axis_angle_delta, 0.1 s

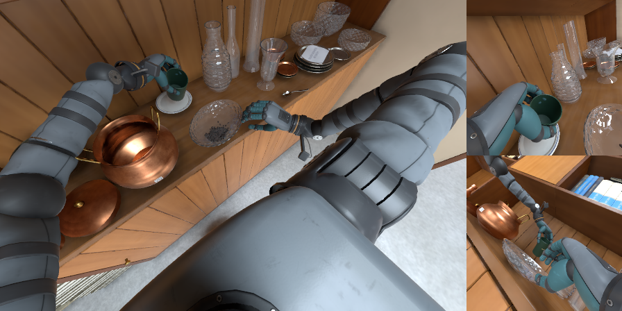R 344 -309 866, 72 40 -57, 43 40 81, 28, tips 15 26 124, 21 69 126, 4 68 125, -12 69 122, -27 70 109. L 582 -193 943, 5 -49 -87, -70 61 -38, 59, tips 15 -11 124, 22 -84 125, 4 -85 125, -13 -83 122, -28 -79 109. Camera 105 -44 1284, 37 -30 -88, -63 -77 0

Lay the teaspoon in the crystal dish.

right position: 1.1 -4.6 -0.2; rotation: 0.14 0.71 -0.69 7.2; gripper: 2.7; thumb: 0.1 0.0 0.0; index: 0.0 -0.2 0.0; middle: 0.0 -0.1 0.0; ring: 0.0 -0.1 0.0; little: 0.0 -0.1 0.0
left position: 1.4 0.3 -0.3; rotation: -0.37 0.55 0.75 8.6; gripper: 4.4; thumb: 0.2 -3.7 -0.8; index: -0.1 1.9 -0.2; middle: 0.1 1.3 -0.2; ring: 0.0 0.5 0.0; little: 0.0 0.0 0.0
